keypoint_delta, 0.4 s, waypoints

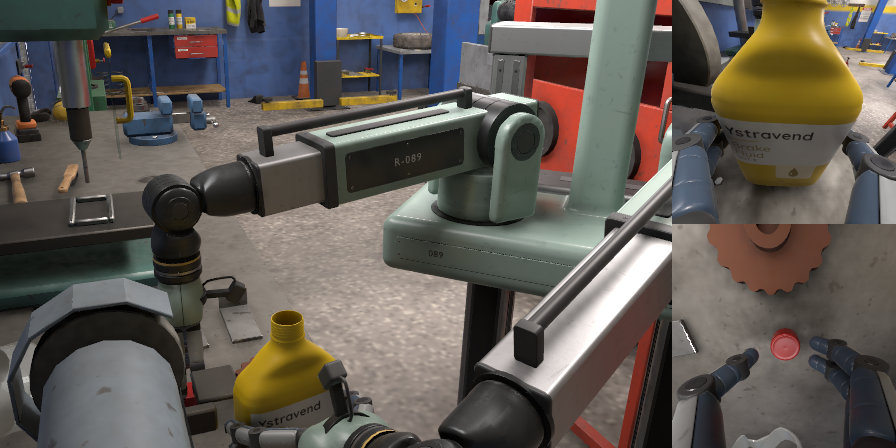R -199 502 743, 0 100 0, 27 0 -96, 55, tips 0 -37 145, 12 36 147, -12 35 147. L -44 445 574, -50 34 79, 85 0 53, 116, tips 0 68 146, 12 -65 147, -12 -65 147. Camera 1429, 0 36 93, 100 0 0

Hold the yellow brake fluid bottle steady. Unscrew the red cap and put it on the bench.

R507421516499500504502500496t500500500i500501500m500501500 L505496491509500506492500495t500508500i500491500m500490500
